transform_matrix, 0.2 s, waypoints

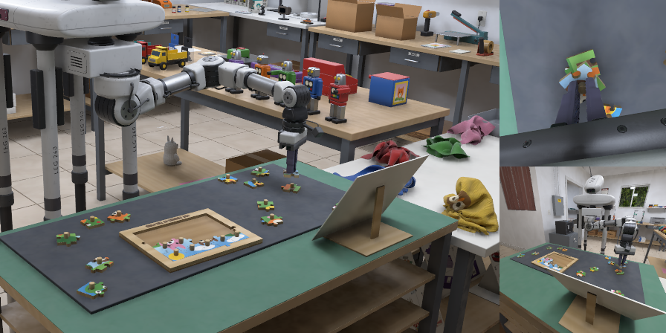R 660 317 76, 1 -1 -100, 24 -97 1, 10. Base. Camera 1732 -1289 750, -57 75 -33, 78 62 5
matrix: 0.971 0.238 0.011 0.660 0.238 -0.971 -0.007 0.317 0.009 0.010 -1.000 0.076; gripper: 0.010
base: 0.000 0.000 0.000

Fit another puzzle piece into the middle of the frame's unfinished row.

matrix: 0.998 -0.065 0.010 0.668 -0.065 -0.998 -0.010 0.253 0.010 0.009 -1.000 0.078; gripper: 0.000
